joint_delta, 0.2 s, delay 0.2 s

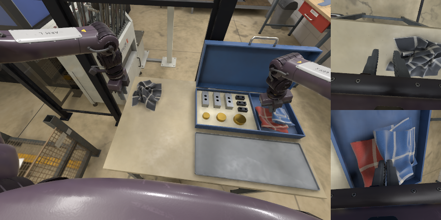R joints 89 38 -118 51 -73 -8 -73, 585 -484 70, 0 -43 -90, 0 -90 43, 3. L joints 106 42 -119 88 -72 12 44, 537 262 137, 0 0 -100, 100 0 0, 28. Torso joints 768. Base. Head 7 56. Camera 128 8 647, 56 7 -83, 12 -99 0

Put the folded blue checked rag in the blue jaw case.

R499501501505500498504497 B500500500
